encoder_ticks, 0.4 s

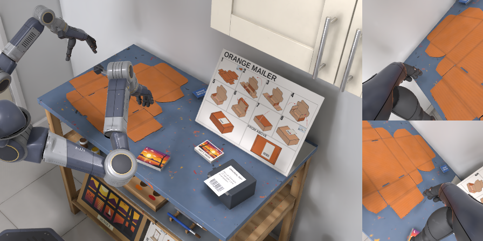R joints 47 73 -65 96 63 -89 25, 524 -200 941, -17 0 -99, 96 25 -16, 96, tips 15 -12 123, 21 106 124, 4 106 125, -13 107 122, -28 104 102. L joints 23 55 -23 70 31 -85 -13, 648 242 904, 0 0 -100, -95 30 0, 96, tips 15 12 123, 21 -106 124, 4 -106 125, -13 -107 122, -28 -104 102. Torso joints 507. Base. Camera -285 -1167 2039, 54 50 -68, 67 -74 0
2587,2876,1308,3135,2770,1031,2332,96,15,-12,123,21,106,124,4,106,125,-13,107,122,-28,104,102,2311,2677,1782,2848,2402,1080,1903,96,15,12,123,21,-106,124,4,-106,125,-13,-107,122,-28,-104,102,507,0,0,2048

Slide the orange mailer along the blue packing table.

2571,2845,1262,3082,2726,1087,2277,96,15,-12,123,21,106,124,4,106,125,-13,107,122,-28,104,102,2311,2676,1782,2849,2402,1080,1903,96,15,12,123,21,-106,124,4,-106,125,-13,-107,122,-28,-104,102,508,0,0,2048
